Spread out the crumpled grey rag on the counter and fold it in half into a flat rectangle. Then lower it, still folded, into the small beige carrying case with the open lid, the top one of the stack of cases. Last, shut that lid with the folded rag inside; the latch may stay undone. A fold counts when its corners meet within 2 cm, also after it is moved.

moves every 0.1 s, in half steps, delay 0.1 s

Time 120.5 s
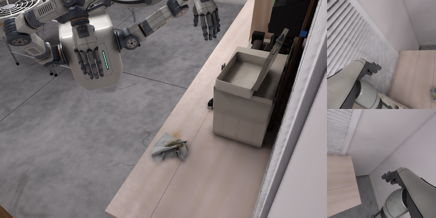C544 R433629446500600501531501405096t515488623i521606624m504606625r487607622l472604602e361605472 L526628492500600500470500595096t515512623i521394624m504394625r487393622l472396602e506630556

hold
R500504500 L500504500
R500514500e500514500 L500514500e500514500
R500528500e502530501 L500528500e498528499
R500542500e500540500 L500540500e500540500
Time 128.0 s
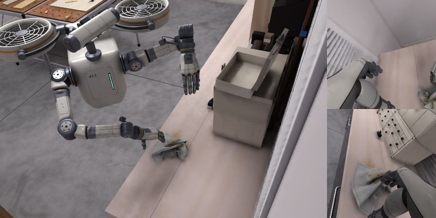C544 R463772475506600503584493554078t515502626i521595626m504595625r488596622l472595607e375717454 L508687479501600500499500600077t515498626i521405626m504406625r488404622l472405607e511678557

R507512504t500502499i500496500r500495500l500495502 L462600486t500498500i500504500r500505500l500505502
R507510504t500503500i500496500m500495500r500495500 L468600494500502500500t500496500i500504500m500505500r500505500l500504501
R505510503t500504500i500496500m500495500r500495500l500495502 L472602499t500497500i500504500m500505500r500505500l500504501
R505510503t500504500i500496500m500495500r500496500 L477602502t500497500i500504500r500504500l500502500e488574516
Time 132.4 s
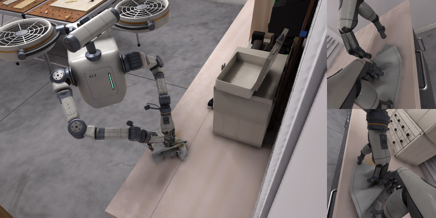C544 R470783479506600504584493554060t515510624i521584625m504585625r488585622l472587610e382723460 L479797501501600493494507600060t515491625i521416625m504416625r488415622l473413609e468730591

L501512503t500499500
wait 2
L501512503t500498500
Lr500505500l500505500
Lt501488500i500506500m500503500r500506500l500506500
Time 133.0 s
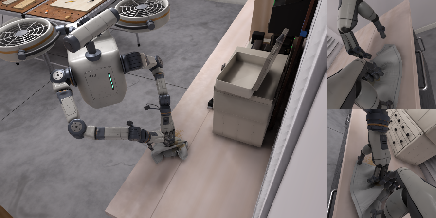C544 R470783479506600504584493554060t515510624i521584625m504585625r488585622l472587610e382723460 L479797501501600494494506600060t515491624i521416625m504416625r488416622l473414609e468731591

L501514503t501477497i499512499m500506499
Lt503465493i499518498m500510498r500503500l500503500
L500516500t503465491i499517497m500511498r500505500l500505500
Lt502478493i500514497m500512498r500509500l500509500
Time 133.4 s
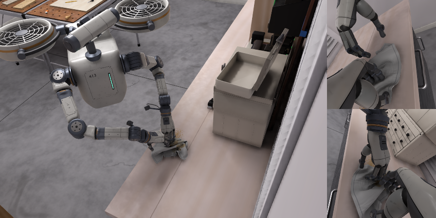C544 R470783479506600504584493554060t515510624i521584625m504585625r488585622l472587610e382723460 L479798501501600493494507600015t517460619i520433623m504426624r488422622l473421609e468731591

L498508503t500492498i500510498m500510499r500511500l500510500
L500508504t499503503i500504500m500506500r500510500l500509500
L500508504t499508505i500501502m500502502r500507500l500507500
L500510504t499509505i500499502r500505500l500505500
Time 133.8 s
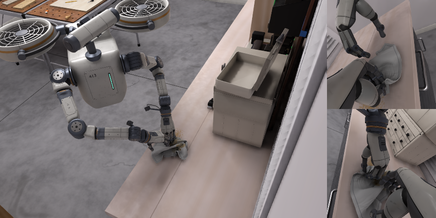C544 R470783479506600504584493554060t515510624i521584625m504585625r488585622l472587610e382723460 L479798501501600492494508599003t517455618i520439622m504435623r488434622l472432609e467731591

Lt499508504m500501502r500504500l500504500
Lt499507502m500500501r500502500
Lt499510503i501495501m500498501r500498500l500498500
Lt499514503i501493501m500496501r500495500l500495500
Lt499514503r500494500l500494500
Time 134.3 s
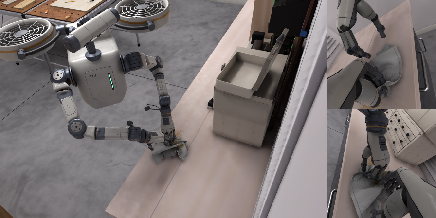C544 R470783479506600504584493554060t515510624i521584625m504585625r488585622l472587610e382723460 L479798500501600492494508599008t516460621i521438624m504436624r488437622l472435609e468731591

Lt499516504i500494501m500496501
Lt499517504i500496501
Lt499507503i500499501m500500501r500505500l500505500
Lt500496500i500506499m500503499
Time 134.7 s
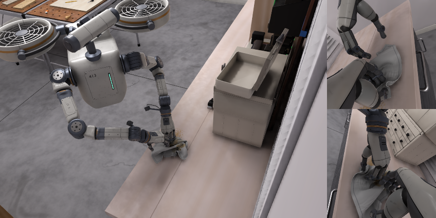C544 R470783479506600504584493554060t515510624i521584625m504585625r488585622l472587610e382723460 L479798500501600492494508599016t516464621i521432625m504432625r488432622l472430609e468731591

Lt501486496i500512497m500506498
Lt502484494i499513496m500507498r500502500
Lt502482492i499512496m500507498r500502500l500502500
Lt502485493i499511497m500506499r500502500l500502500
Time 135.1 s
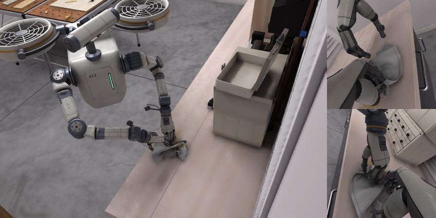C544 R470783479506600504584493554060t515510624i521584625m504585625r488585622l472587610e382723460 L479798501501600492494508599001t516454619i521440623m504438623r488437622l472435609e468731591

L500512507t502484492m500506499r500502500l500502500
Lt503483492i500513496r500502500l500502500
Lt503482491m500507498r500503500l500503500
Li500514495
Lr500502500
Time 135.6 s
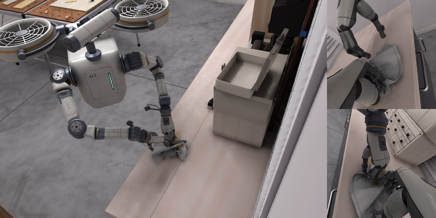C544 R470783479506600504584493554060t515510624i521584625m504585625r488585622l472587610e382723460 L479798501501600491494509599000t516454620i521440624m504440624r488441622l472439609e468731591

Lt502481490m501507498
Ll501501500
Li499515495
Lr500501500
Lm500507498
L503510507t502480490m500508498l500501500
L512500510
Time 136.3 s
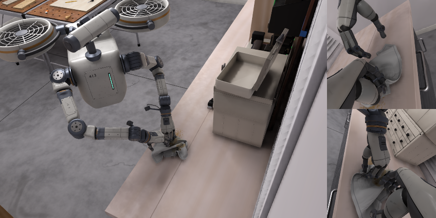C544 R470783479506600504584493554060t515510624i521584625m504585625r488585622l472587610e382723460 L479798501501600491494509599000t517454620i521440624m504441624r488443622l473441609e468731591

L522486514i499516494r500501500
L530472512t502479489m500508497l500501500
L533462511i498517494r500502500
L533460511l500501500e521468511
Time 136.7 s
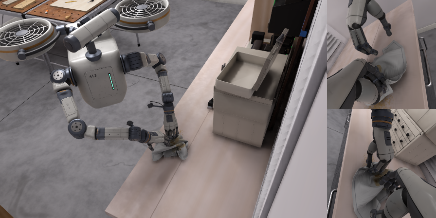C544 R470783479506600504584493554060t515510624i521584625m504585625r488585622l472587610e382723460 L484793503500600493494507600000t517454621i522440625m504442625r488444622l473442609e472726593

L531464510t503478489l500501500e506480509
L526470507i500518493m501508496e496492507
L516480505r500501500l500501500e492498505
L508492503t503477488m500509496e496502502
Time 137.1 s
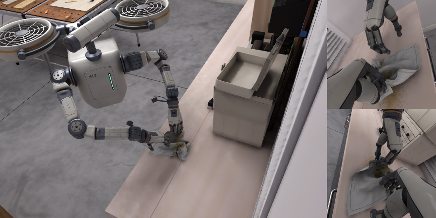C544 R470783479506600504584493554060t515510624i521584625m504585625r488585622l472587610e382723460 L490786505500600493494507600000t516454621i521440625m505442625r488446622l473444609e474721595

hold
hold
Ll500501500
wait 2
R495516516500510500500
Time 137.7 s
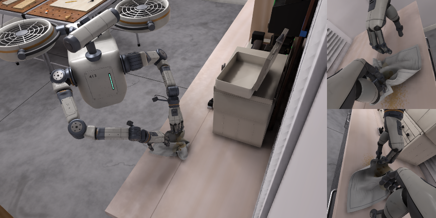C544 R470783479506600504584493554060t515510624i521584625m504585625r488585622l472587610e382723459 L491786505500600493494507600000t516454621i521440625m503442625r488446622l472445609e474722595

R490530531500518500500t500499500l500501500
R488538535500520500500
R491544530500518500500e490516508
R496542518500510500500e498514511
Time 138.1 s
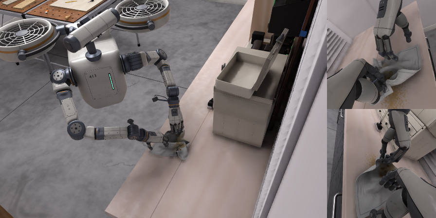C544 R468790485506600503590493543061t515509624i521584625m504585625r488585622l472588609e380726460 L491786505500600493494507600000t516454621i521440625m503442625r488446622l472445609e474722595

R497538508500504500500
R499530502
R500522500
R500512500
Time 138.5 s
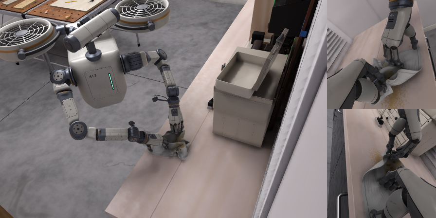C544 R468797487507600503591493540063t515507624i521584625m504585625r488585622l472588610e380729463 L491785505500600493494507600000t516454621i521440625m503442625r488446622l472445609e474722595

Rt500502501
hold
Rt501503501
Rt500506500i500497500m500496500r500497500l500496500
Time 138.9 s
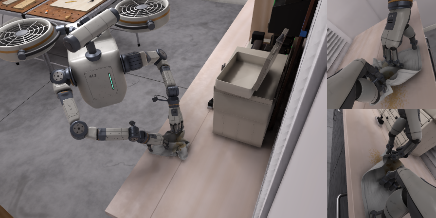C544 R468797487506600503591494540063t515507624i521584625m504585625r488585622l472588610e381729463 L491786505500600493494507600000t516454621i521440625m503442625r488446622l472445609e474722595

R497514498t501513500i500494500m501497500r500494500l500493500
Rt502526497i500487499m501494499
Rt502534494i500484498m500492499r500495500l500496499
Rt502531494i500486498m500491499r500494500l500495500
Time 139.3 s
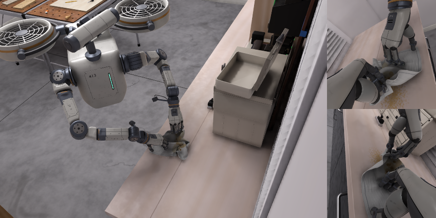C544 R468797487505600502591494540032t516528622i521572624m504578624r488579622l472580609e381729463 L491786505501600493494507600000t516454621i521440625m503442625r488446622l472445609e474722595

Rt501514497i500490499m500491499r500491500l500491500 L500500500
R498508499t500501501i500495500m500493500r500491500l500491500
R497508498t499493503i500501501m500497501r500496500l500496500
R495510497t499487504i500505501m500500501l500501500
